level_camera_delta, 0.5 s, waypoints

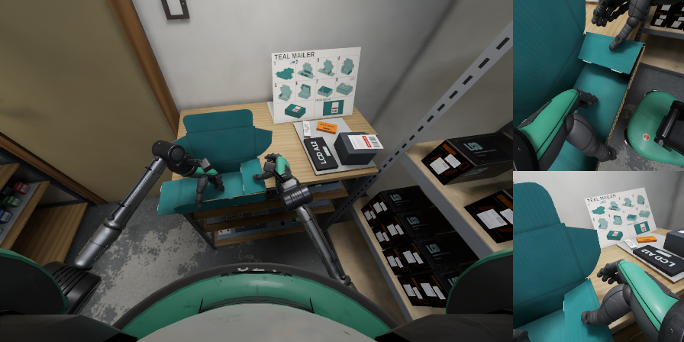R 22 509 384, -61 67 42, 49 -11 87, 75, tips 19 2 125, 20 93 126, 4 91 125, -12 91 122, -28 96 106. L -156 545 286, 2 88 -47, -46 -41 -79, 96, tips 16 8 123, 21 -105 124, 4 -106 125, -12 -107 121, -28 -104 102. Base. Head 0 53. Camera 1410, 0 81 59, 100 0 0

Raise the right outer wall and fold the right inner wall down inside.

R493495492510488474494t496507500i501507500m500494500r500496500l501495502 L500505498496501500500t499499500i500499500m500500500r498493499l500500500 B500500500 E501500
